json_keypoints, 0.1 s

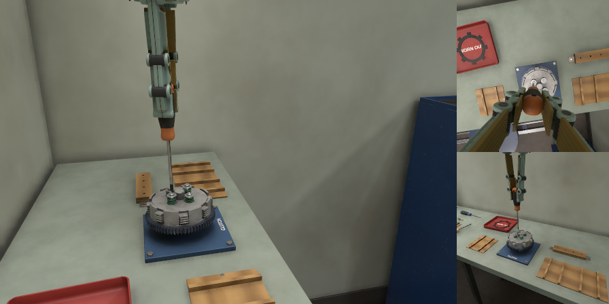R 799 11 278, 0 0 -100, 38 -93 0, 31. Base. Camera 429 524 395, 42 -85 -32, -90 -44 0
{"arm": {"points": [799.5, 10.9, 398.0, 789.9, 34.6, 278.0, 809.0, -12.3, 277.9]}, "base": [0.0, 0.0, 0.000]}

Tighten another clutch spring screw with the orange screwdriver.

{"arm": {"points": [799.3, 11.3, 394.8, 788.4, 29.1, 274.9, 810.1, -6.0, 274.8]}}
